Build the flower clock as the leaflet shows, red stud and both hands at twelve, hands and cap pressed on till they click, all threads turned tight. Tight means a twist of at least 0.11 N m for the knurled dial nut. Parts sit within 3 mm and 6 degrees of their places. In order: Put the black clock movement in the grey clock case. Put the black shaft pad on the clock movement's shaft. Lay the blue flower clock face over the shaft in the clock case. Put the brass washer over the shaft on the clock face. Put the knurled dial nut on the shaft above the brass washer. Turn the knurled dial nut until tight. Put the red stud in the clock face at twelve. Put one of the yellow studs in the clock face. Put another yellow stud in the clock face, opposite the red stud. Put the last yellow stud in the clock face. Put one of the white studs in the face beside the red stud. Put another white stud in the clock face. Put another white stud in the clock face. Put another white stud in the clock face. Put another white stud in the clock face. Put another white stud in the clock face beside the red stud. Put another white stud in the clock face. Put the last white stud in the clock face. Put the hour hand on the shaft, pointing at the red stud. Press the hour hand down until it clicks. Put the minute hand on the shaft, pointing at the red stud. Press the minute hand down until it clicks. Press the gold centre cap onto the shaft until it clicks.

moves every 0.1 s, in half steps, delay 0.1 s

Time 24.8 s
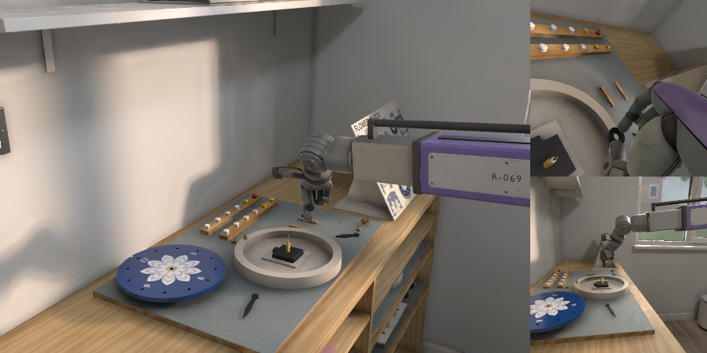C520 R526633547500600501506499600000t518533604i518562605m507532572r492529566l483531558e547579503

R466526468
R486522486
hold
R501502498
hold
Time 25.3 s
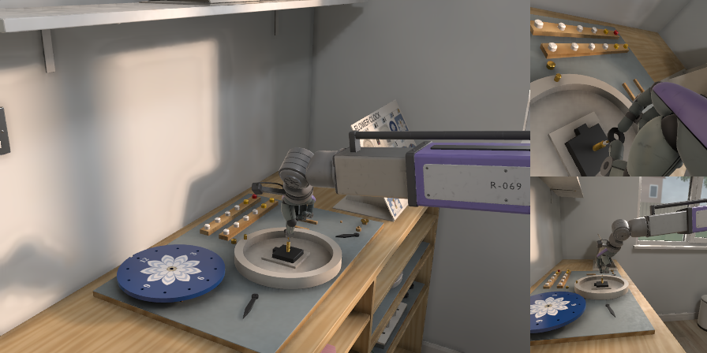C520 R517638539500600500506500600000t518533604i518562605m507532572r492529566l483531558e539584497

hold
R502504501
R500510500
R501514498
R503514499
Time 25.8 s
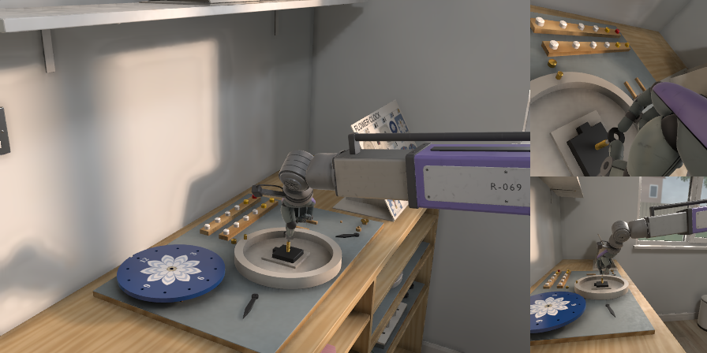C520 R517640539500600500506500600000t518533604i518562605m507532572r492529566l483531558e539585497

R502514501
R502512501
R503510499
R503510499
R503508499
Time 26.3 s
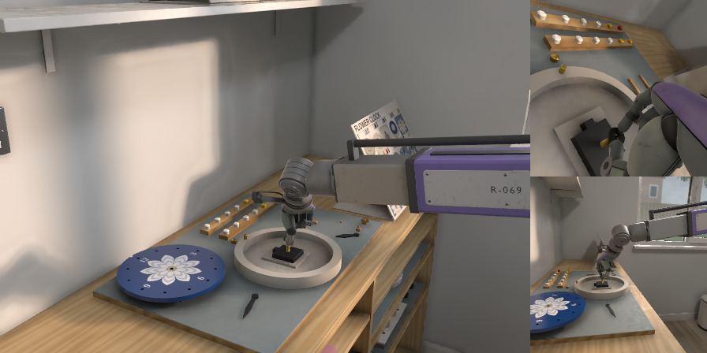C520 R517643539500600500506500600000t518533604i518562605m507532572r492529566l483531558e539588497

R500506500
R500504500
R502506501
R503508499
R503512499
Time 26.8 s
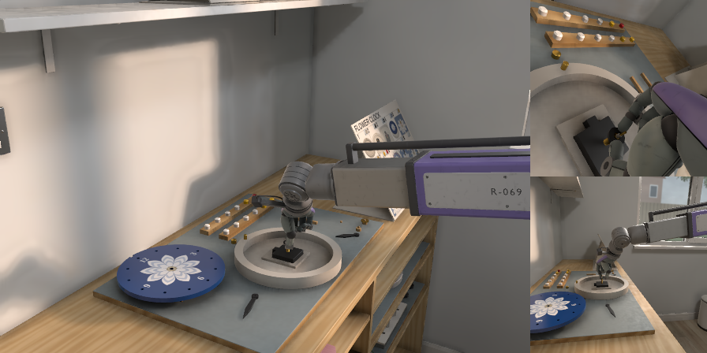C520 R517646539500600500506500600000t518533604i518562605m507532572r492529566l483531558e539590497

R501514498
R502516501
R502516501
R503516499
R503510499
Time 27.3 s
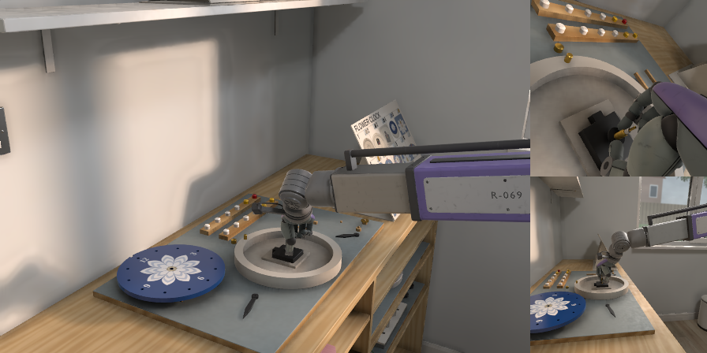C520 R517650539500600500506500600000t518533604i518562605m507532572r492529566l483531558e539593497

hold
hold
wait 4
R502500501
hold
hold
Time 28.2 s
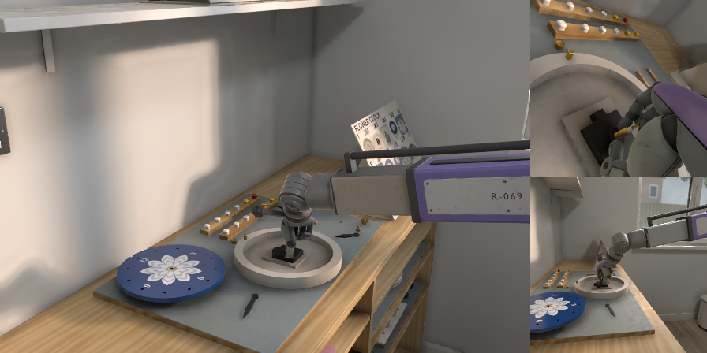C520 R517651539500600500506500600000t518533604i518562604m507532572r492529566l483531558e539595497

hold
R502498501t500501499i501498499r500500499
Rt500500499i500500501r500501500l499500500
R503496499t500499500i500501500r499500500l499500500
R501494498r499500500l501500500
R500488500t500498501i500502500r500499500l501500500
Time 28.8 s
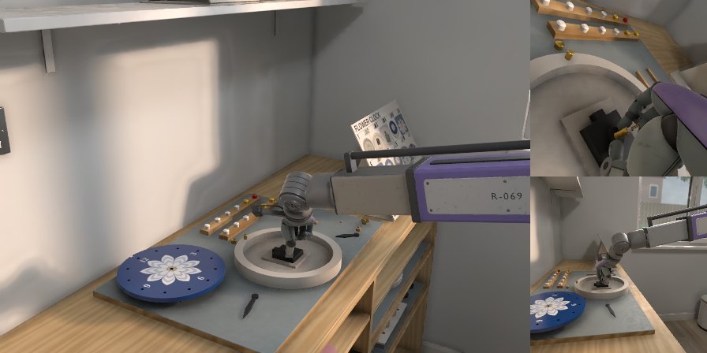C520 R517651539500600500506500600000t518533604i519562605m507532572r492529566l482531558e539594497

R502482501t500495501i499505501m500501507r500500503l501500502
R503472499t500496500m500502506l500499506
R503462499m500503509r500503506l500501509
R500448500m500501503r500502508l500501505
R502442501m500501503r500501507l500501503
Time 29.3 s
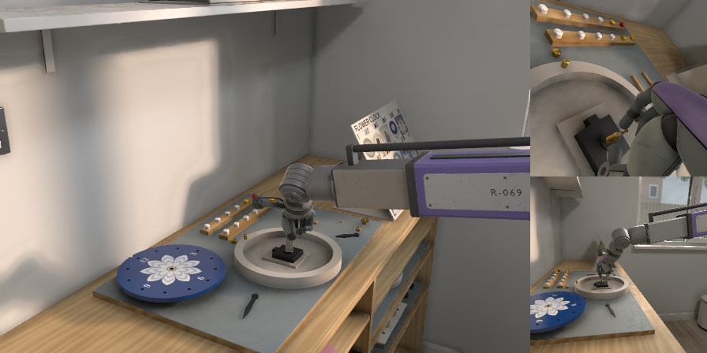C520 R517645539500600500506500600007t518528604i518567605m507534579r492530570l482530563e539590497

R502446501m500501503r500500504l500501502
R502458501l500501505
R501474498m500501503r500501501
Rm499501503
hold
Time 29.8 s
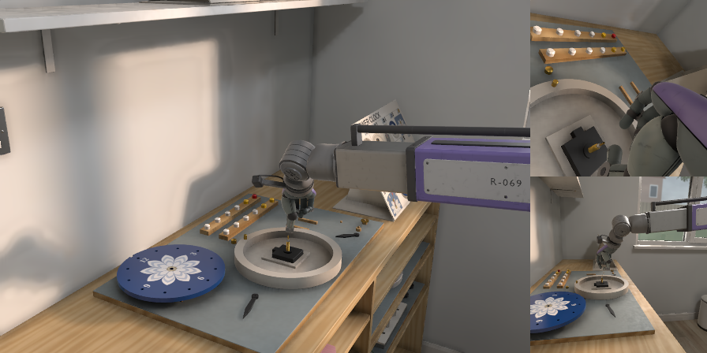C520 R517634539500600500506500600008t518528604i518567605m507536584r492531577l482532569e539580497

R502500501m500501502
hold
Rt500497503i499504505m500502505r499500501
Rt501488512i499515513m498513521r499503514l500501505
Rt499475517i502528514m497533533r497520534l497509522
Rt498469513i504527508m498552530r496554541l491539534
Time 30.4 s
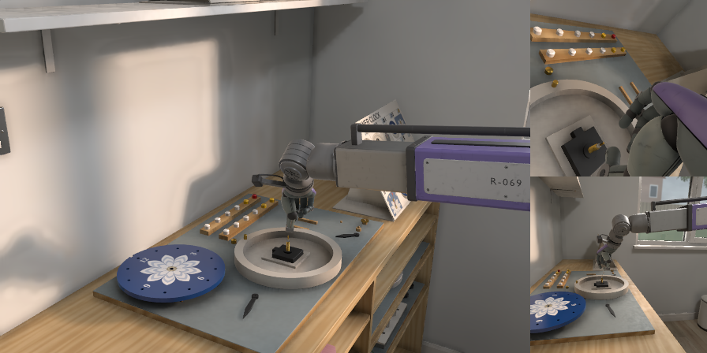C520 R517634539500600500506500600017t518524609i517573612m506539594r491532582l482532571e539580497

Rt499475506i505521501m499555516r496569526l492558526
Rt500485501m501534505r499552507l493558506
Rt500493500m500518499r501523497l496533495
Rt498497500r501508497l499515494
R499498497t498502500i500499500m500501499r500501499l500498501
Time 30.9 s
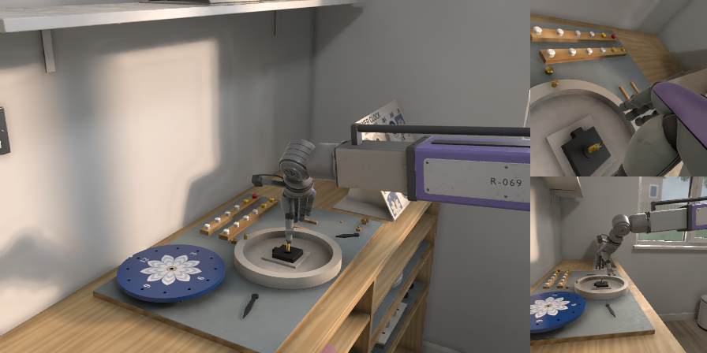C520 R517634539500600500506500600093t517491622i522603619m504601624r487602620l472596601e539580497

R487498487500496500500t498507500i500495502m500495500r500497500l500493503
R472498474500490500500t499510500i500493502m500491500r500492500l500491504
R451498455500470500500t500511500i500491503m500489500r500490500l500492503
R432496440497448501500t500511500i499492502m500489500r500490500l500494502
R421496431494424498500t500511500i499492502m500489500r500490500l500494502
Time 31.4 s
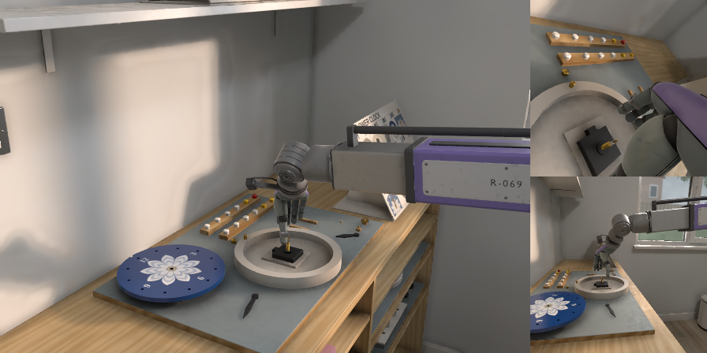C520 R511634534501600500496500600081t515500622i522597621m504595623r488596620l472590604e536580493

R416496427492408497500t500510500i500491501m500489500r500489500l500495502
R420498432489398495500t500508500i500490501m500489500r500489500l500495502
R425498436486396493500t500506500i500489500m500489500r500489500l500493502
R429498441486396488500t500505500i500489500m500489500r500490500l500491502
R431498445487398484500t500505500i500491500m500489500r500489500l501490501
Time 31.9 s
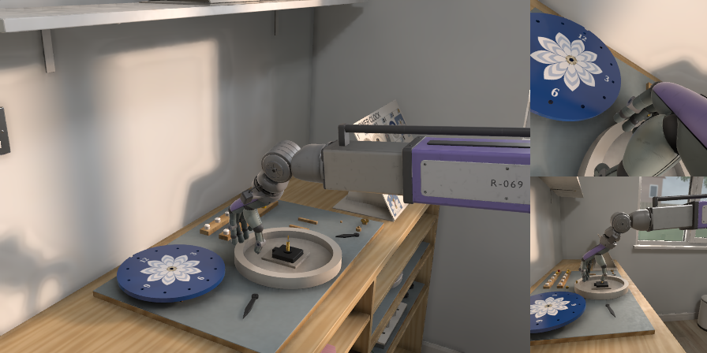C520 R490634516508600495426510566051t515514622i521582623m504578623r488580620l472581606e531578490

R433500446489400476500t500506500i500491500m500495500l501489501
R436500445493400471500t500507500m500495500r500494500l500495500
R440502446498402470500t500508500i500493500m500496500r500496500l500496500
R442502447503402466500i500495500
R446504447512404464500t500505500
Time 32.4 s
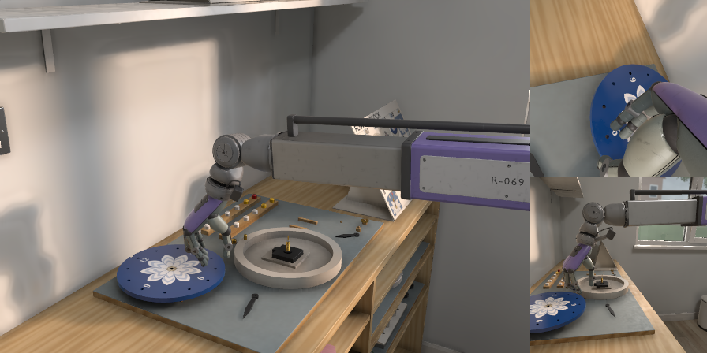C520 R474634502532594507407533484030t515523622i521569623m504567623r488567620l472569608e506575495

R447508446519404464500t500503499i500497500
R453510445529406467500t500507498i500496499m500498499
R456512447536408471500t500501500i500499500m501500500
R461516450543410476500t500501500i500501500m500501500
R463524454545414482500
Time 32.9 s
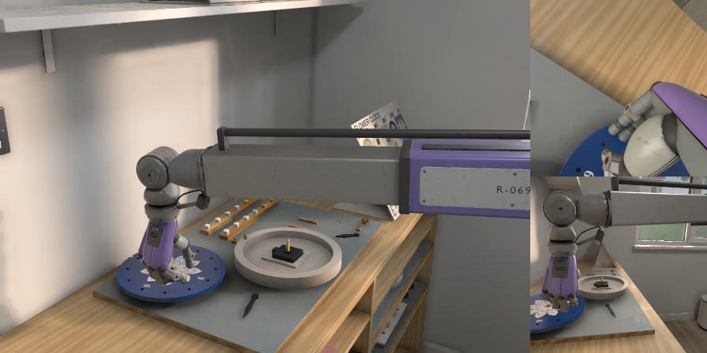C520 R460636490533576556460565435018t515530621i521563623m504564622r488566620l473568608e476578475

R472540460543426490500
R481552471534444496500
R491552484520468499500
R498544496
R503524499
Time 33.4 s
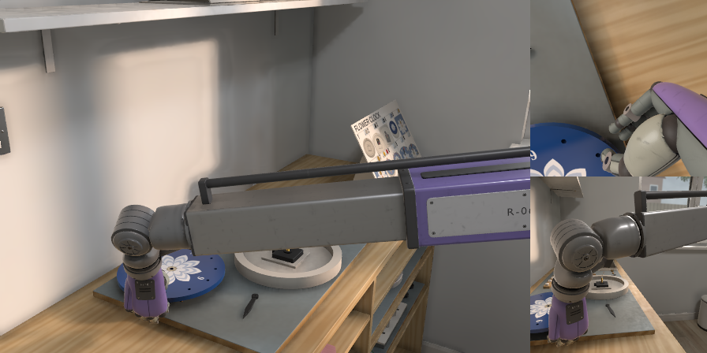C520 R452646482497550586503586450020t515530622i521565623m504566623r488566620l473568608e474592449

R504508501
hold
hold
hold
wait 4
R503498514
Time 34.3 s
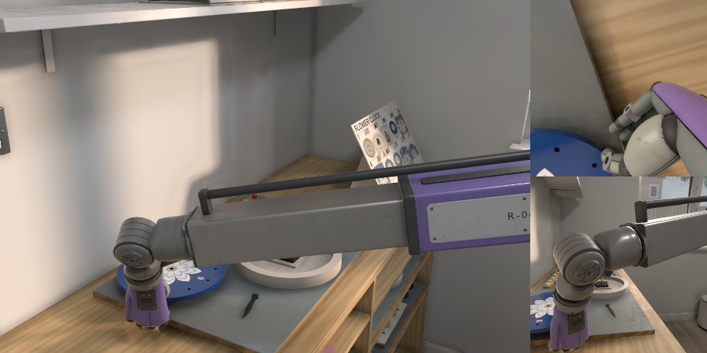C520 R452650482496550586503586450020t515530622i521565623m504566623r488566620l473568608e474596449

R503498528
R503498535
R500498536
R499498533
R502498526
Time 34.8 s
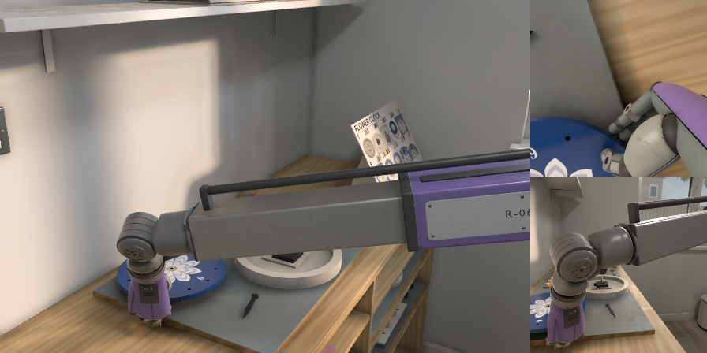C520 R452650488496550586502586450020t515530622i521565623m504566623r488566620l473568608e474596455

R503498514
R503496507
hold
hold
Ri500499499
Rt500502500i500497499m500497500r500496500l500497500
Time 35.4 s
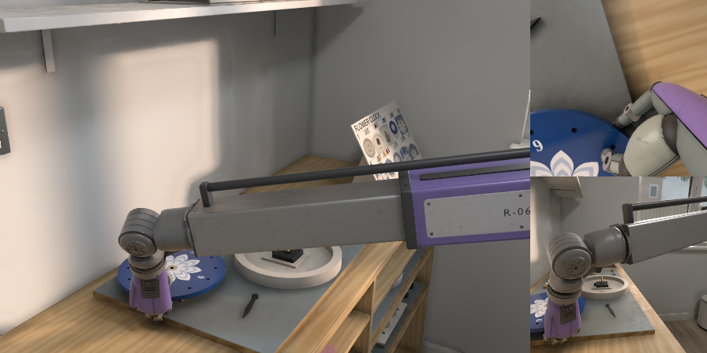C520 R452650492496550586502586450021t515530622i521566623m504566623r488566620l473568608e474596458

Rt500504500i500498500m500495500r500494500l500495500
Ri500501500m500495500r500494500l500495500
Rt500504500m500495500r500499499l500495500
Rt500503500i500501500m500495500r500500499l500494500
Rt500503501m500500499l500494500
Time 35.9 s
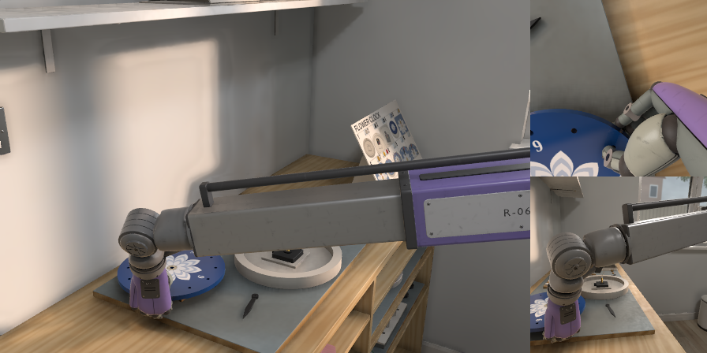C520 R452650492496550586503586450015t515534622i521566623m504561623r487562620l472562608e474596458

Rt499503500m500501499l500494499
Rt501511495i500489498m501493497r500498499l500499500
Rt504527485i499479494m501487495r500495498
Rt507539474i499471490m501482493r501492498
R503494499504498501500t507539473r501494498
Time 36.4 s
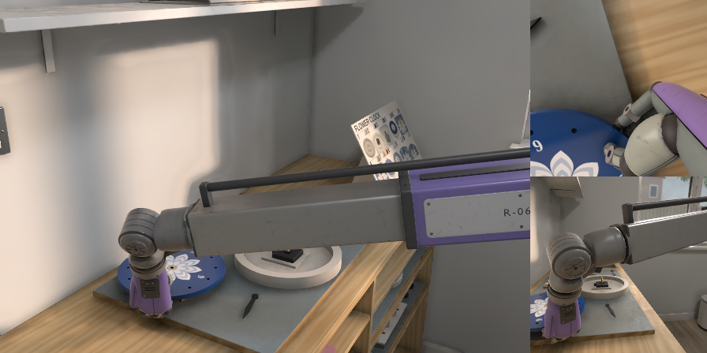C520 R452650492496550586503587450009t515538621i521563623m504559623r487562619l472557607e474596458

R503486499512496501500
R503478499522494503500r500495498
R504468501531490504500
R505462503537488506500
R504458508542486506500
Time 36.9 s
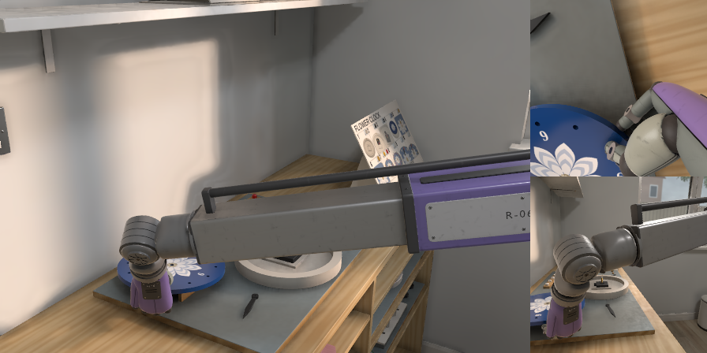C520 R452646492492536593504593464004t516540620i518559622m504558623r488559618l472557608e476597452

R503456509546486507500
R506456513549486509500
R504454512542486509500
R503446507526492505500
R503440502
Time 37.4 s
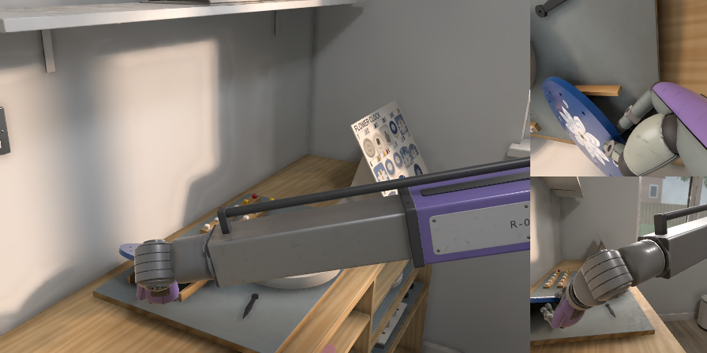C520 R452635495479499598500600501003t519539620i518560622m504556622r488556617l472557608e483601443

R506440502t501538473m501488494
R518444505
R543446512t498537474i502475491m500491495
R569454519
R584462525
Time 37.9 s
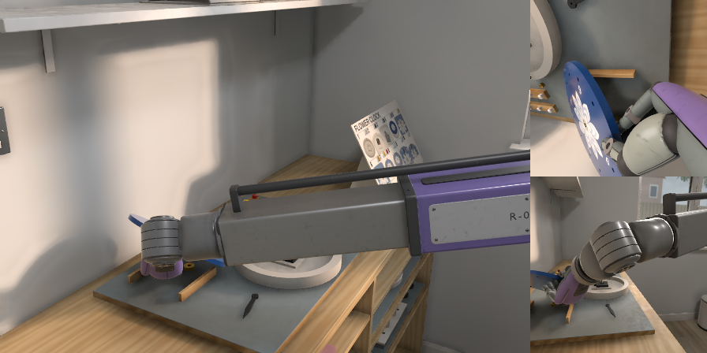C520 R455621496478496598499600504002t522541620i518561622m505554622r488556617l472557608e488590443

R592472525
R593482526t496537473i498476491m501493496
R593488526
R593490526t495537474m501493497
R595492527
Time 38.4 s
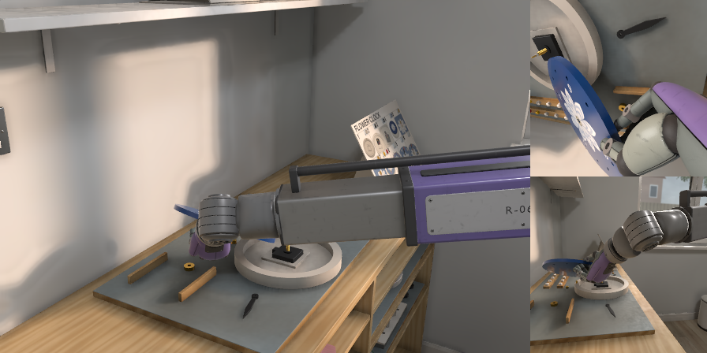C520 R478615503478496597499600504003t522539621i523561623m504554621r488556617l472557608e510585448

R594496524t494537473i497477491
R593500526
R594502524
R592506525t496535475i503471489m501490495
R585512523t494532477i504468487
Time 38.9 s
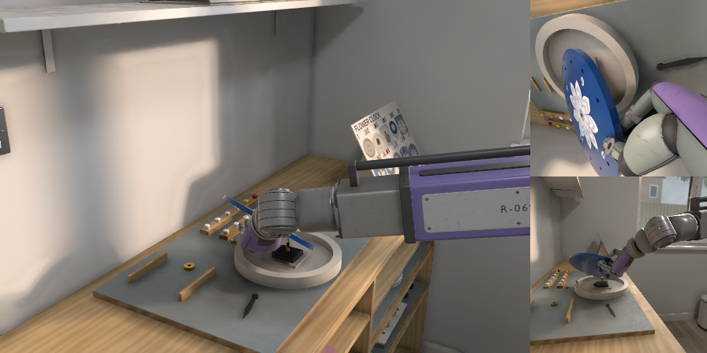C520 R502615509478495597499600505001t520543619i515564622m504555622r488556617l472557608e534584452

R573518520t492529479i503465486m501489494
R550526512i501468488m501490495
R527526506
R511514502t492532477m501491495
Rt492534476i498473489m500489494
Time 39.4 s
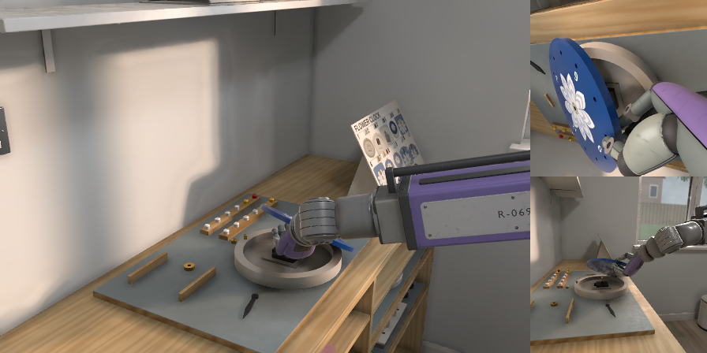C520 R517620513478495597499600505003t521541620i521563623m505556622r488556617l472557608e548589455

R502496501
Rt492533477i498474491m500490495
hold
R502496501501500496500i499470489
R500496500500500493500t493530480i503466487
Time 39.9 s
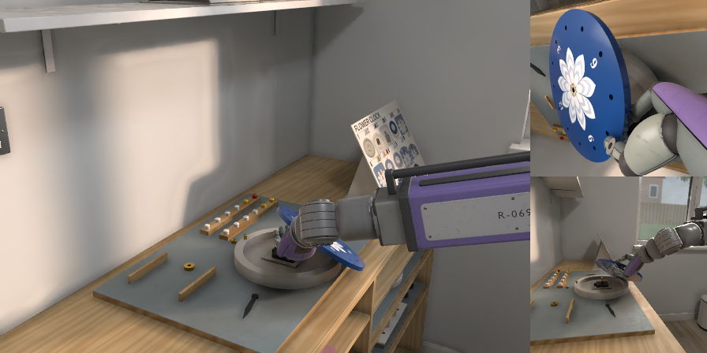C520 R518621514479495598499600505001t519544619i516565623m503555622r488556617l472557608e548589455

R500496500498500492500
R503494499497500491500t493530479i501468487
R503490499495502489500
R502488501493502488500t493532478i500469488
R502488501493500488500
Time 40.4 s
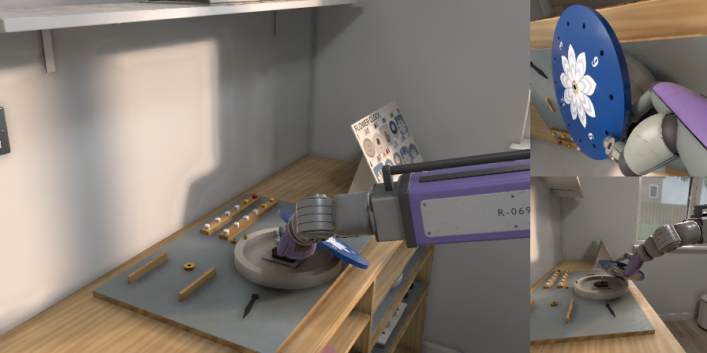C520 R518620513479499598505600502002t520543619i519564623m503555622r488556617l472557608e547587456

R503488502495500489500
R502486501498500489500
R502486501499500490500
R502488501498500492500
R502490501499502494500
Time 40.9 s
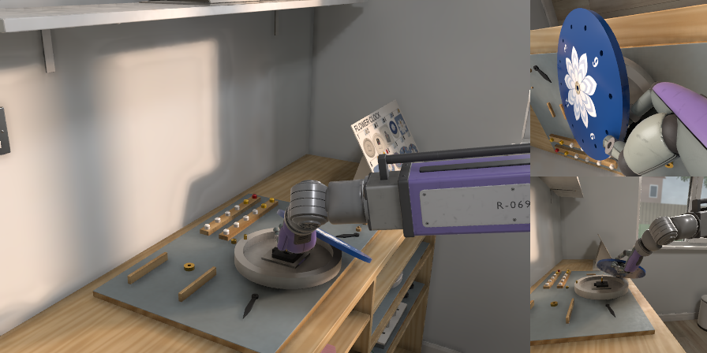C520 R517618513479506598513599497001t521543619i519565623m503554622r488556617l472557608e544583457

hold
R502496501502500497500i500470489
Ri500469488
hold
hold
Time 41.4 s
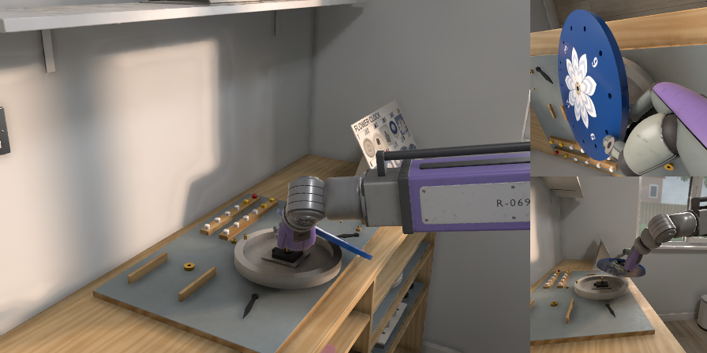C520 R517617514480508598515599495001t521543619i520565623m503554622r488556617l472557608e543582458

R502494501i500470489
R500492500501498498500
R499490502501496498500
R496488502502494497500i500468488
R493486503502492497500i500469489
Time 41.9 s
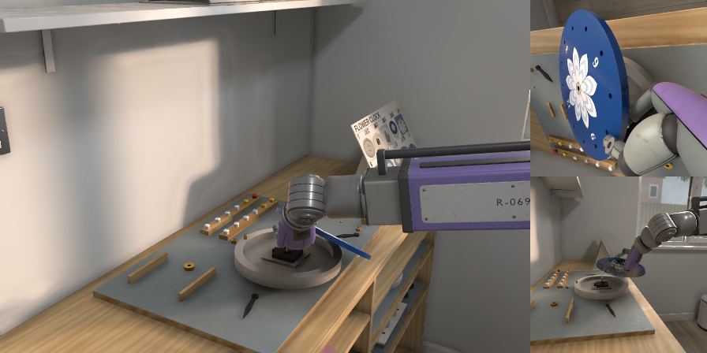C520 R517617514478508597515599495001t521543619i519565623m504554622r488556617l472557608e544581458

R491488503501490498500
R491490503501488498500
R489494505503486499500
R489496505504486498500i499471489m501492496
R488496507502484497500
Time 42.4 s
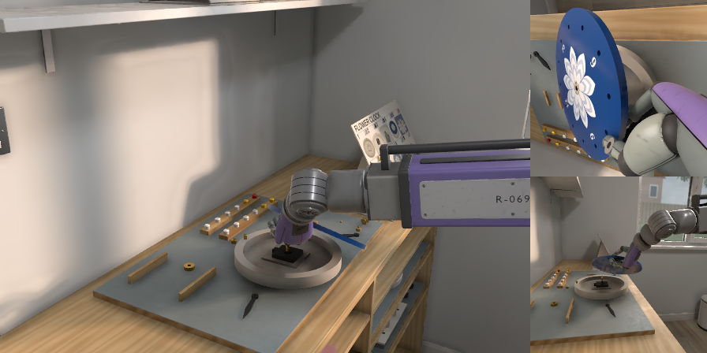C520 R513615514469508595516599497001t521543619i520564623m504554621r488556617l472557608e545579459

R487496508501484498500
R487496508501482498500
R486498510502482497500
R488498511502482497500
R488498511503482499500
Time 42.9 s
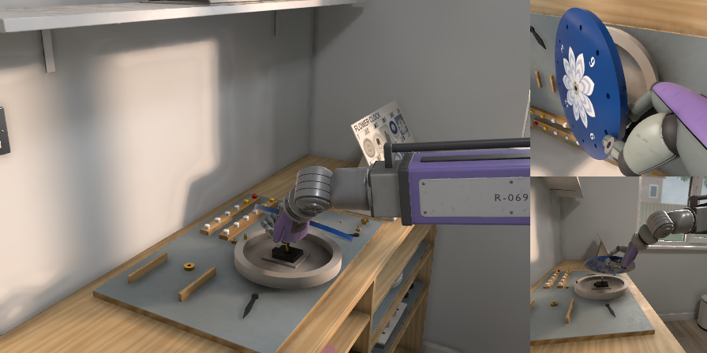C520 R509615516456508589517599499001t522543619i521565623m504554622r488556617l472557608e547579461

R489496512503482499500
R489496512501482498500
R489496512501482498500
R491496513503482499500
R493496514504484498500
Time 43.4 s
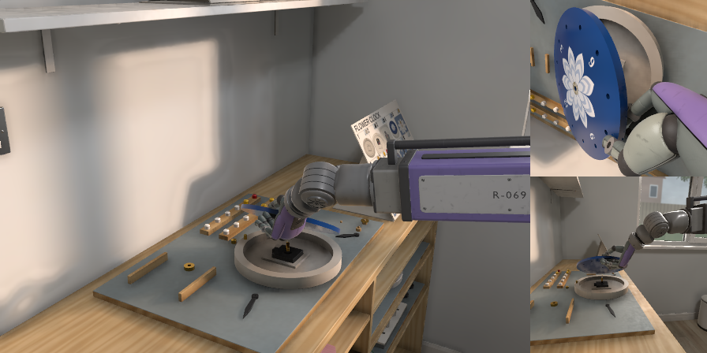C520 R505615519442509581516599501001t521543619i521565623m504554622r488556617l472557608e549579466

R494496513504486498500
R494496513503488499500
R495496511503490499500
R496496509503490499500
R497496508503492499500
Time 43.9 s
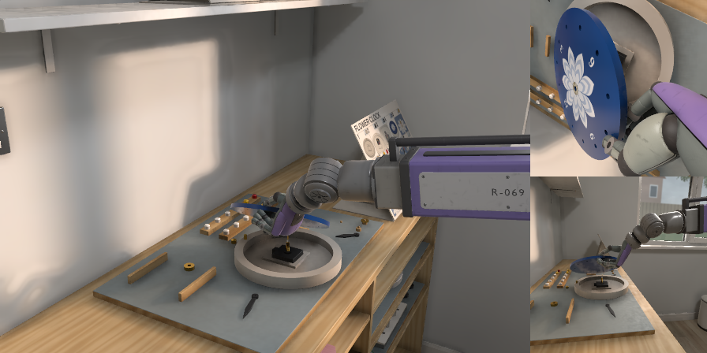C520 R502615522433508573516599504001t521543619i521565623m504554622r488556617l472557608e551579471

R500496507503494499500
hold
R502496501503498499500
hold
hold
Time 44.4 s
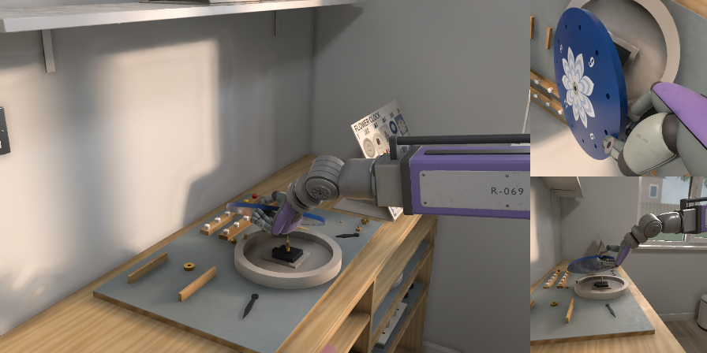C520 R501615523429508570516599504001t521543619i521565623m504554622r488556617l472557608e552579473

R501500498
R501506498
R499508497
R499508497
R499508497
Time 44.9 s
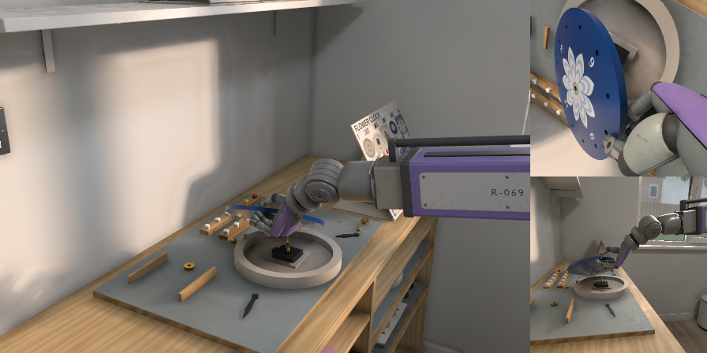C520 R501616523429508570515599504001t521543619i521565623m504554622r488556617l472557608e551581473

R499506497
R501504498500500500500
R502504497497502501500
R502506497493504503500
R502508494492504504500
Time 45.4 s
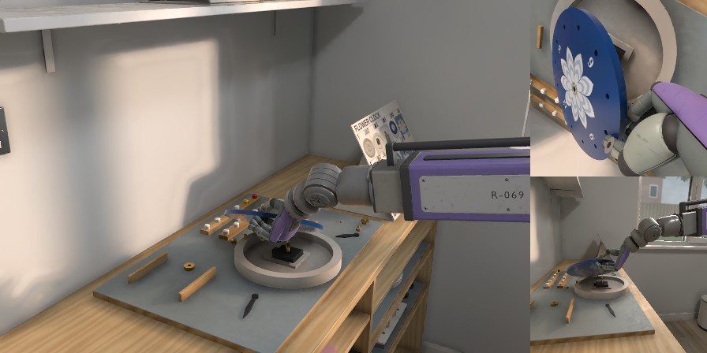C520 R500619522429509570515599502001t521543619i521564623m504554622r488556617l472557608e551582472

R502510494489504505500i498470488
R500512493488506504500
R500512493488506504500
R502512494489506505500m501489495
R502510494489506505500
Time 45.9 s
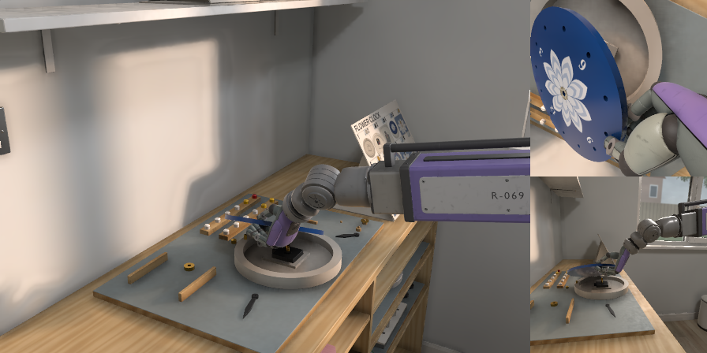C520 R499622520432513572510599491002t519543619i521564623m503557622r488556617l472557608e550583473

R501508496491506503500t494531479m502486494
R502508497491504503500
R502506497493504503500
hold
Rt495530480i498471489m500485492
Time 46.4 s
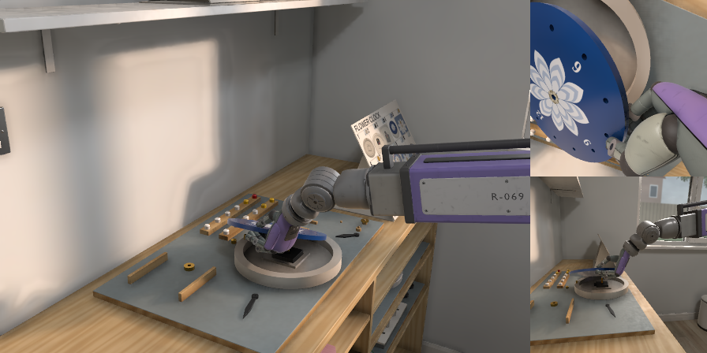C520 R499626519434517574506598482003t517544619i521563623m505559624r488556617l472557608e550584473

R502496501500500500500
hold
hold
Rt494526483i498474490m499487494r500500501
Rt491519489i498478493m499489496r500501501
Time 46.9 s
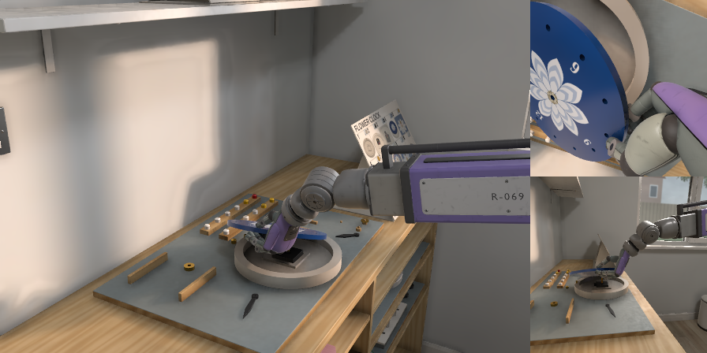C520 R499626519435517574505598482003t517544619i522564623m506560624r488556617l472557608e550584474

R506498499500502500500t492512494i499483495m499491497r500502501
R507498497501504498500t494506497i501487497m500492497r500502501
R508496498504506498500t496503498i501489497m500493497r500502501
R511494498505508496500t497502499i500492498
R517496497505510496500t498503499i499494499m500495498
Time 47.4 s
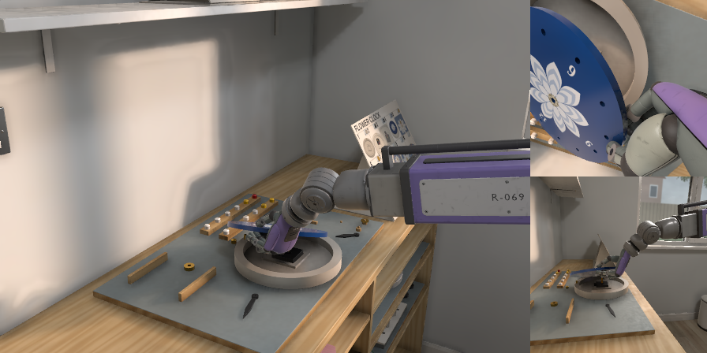C520 R500625519437517576506598483006t514539620i522562623m504559623r488558619l472557608e550584473

R517496497506512494500t499503499i499496499
R517496497506512494500t499503499m500497499
R519496496506514494500t500502499
R521496497506514494500i500496499
R518496498506512494500r500501500
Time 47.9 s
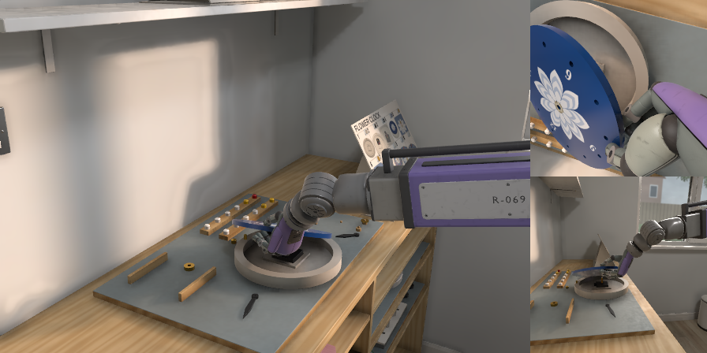C520 R505625518446516583509599487007t514538621i521563623m504558623r488558619l472557608e549584469

R516496498506510494500t500502499m500498499
R513496499505510496500i500497499
R510498499504508498500t500502500
R507498500m500499500r500501500
R504498501501502498500
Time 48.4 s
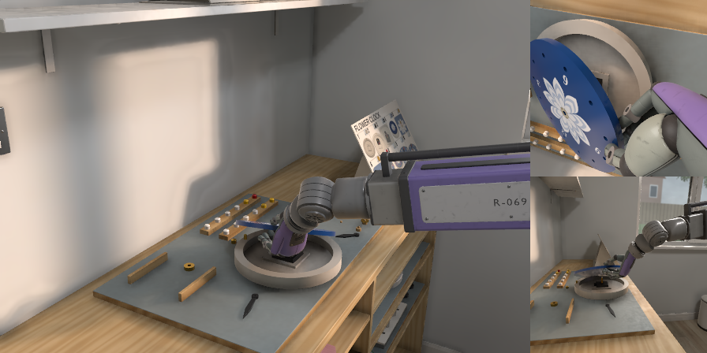C520 R508625518454514588511599490008t514537621i521563623m504557622r488559619l472557608e548585465

hold
hold
R502498501499502502500r500501500
R504498501499504502500
R507498500499508502500
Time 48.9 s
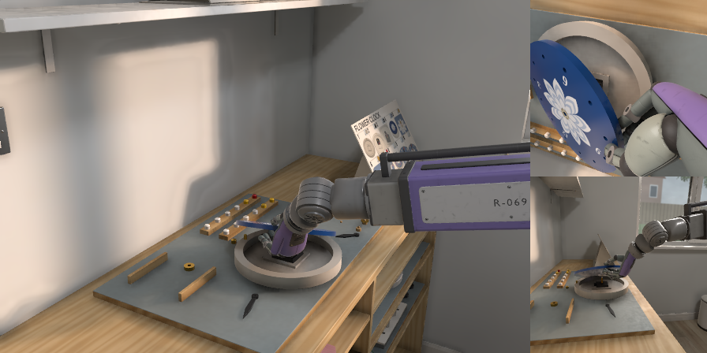C520 R508625518455514588511599490008t514537621i521563623m504558623r488561619l472557608e547585465

R508498498498512499500
R509498497497514501500r500501500
R511498498497516501500t500502499
R513498499497520501500
R513500499497522501500t501502499
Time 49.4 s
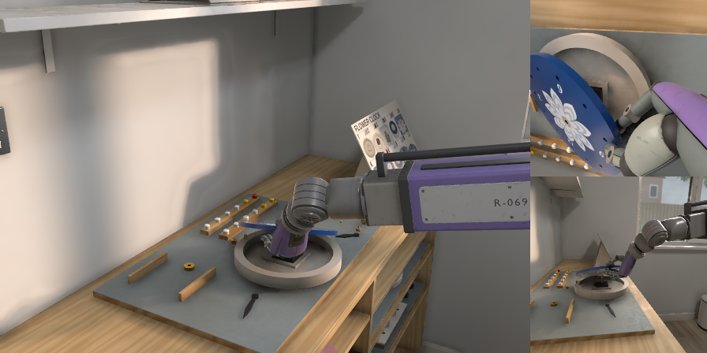C520 R511625517465516593509599487008t515537621i521562623m504558623r488562619l472557608e545585464

R514500497497522501500r500501500
R514500497497522501500
R513498499496520502500
R513498499498518503500i500498500
R512500501499516502500m500497499r500501500
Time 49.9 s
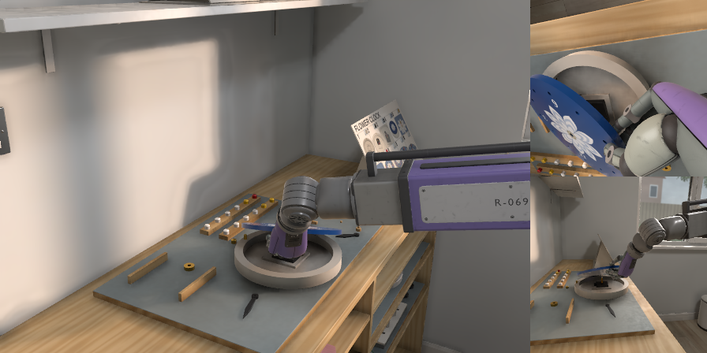C520 R514625517483518597506598483008t515537621i521561623m504559623r488563619l472557608e541584464

R510500499497514501500i500499500
R507500500497510501500
R506498502500506500500
Rr500501500
hold
